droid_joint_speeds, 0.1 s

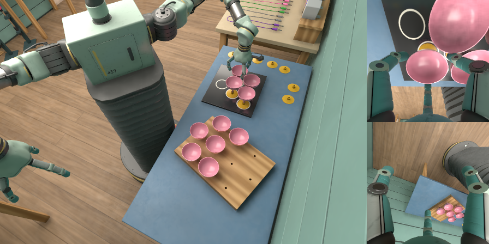R joints 122 58 -102 105 -114 125 58, 437 -329 386, 0 0 -100, -57 82 0, 142, tips 0 -82 147, 71 41 147, -71 41 147. L joints 81 122 -110 121 -122 76 -40, 117 571 103, -1 1 -100, 94 -33 -1, 88, tips 0 52 146, 45 -26 147, -45 -26 147. Torso joints 386. Base. Camera 808 15 952, -52 15 -84, 39 92 -8

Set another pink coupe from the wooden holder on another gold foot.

[0.00, 0.00, 0.00, 0.00, 0.00, 0.00, 0.00, 0.00, 0.000, 0.000, 0.000, 0.000, 0.000, 0.000, 0.000, 0.000, 0.000, -0.11, 0.08, 0.27, 0.09, 0.07, 0.16, -0.09, 0.35, 0.000, 0.027, 0.000, 0.030, -0.016, 0.001, -0.026, -0.009, 0.000, 0.000, 0.000, 0.000, 0.00]
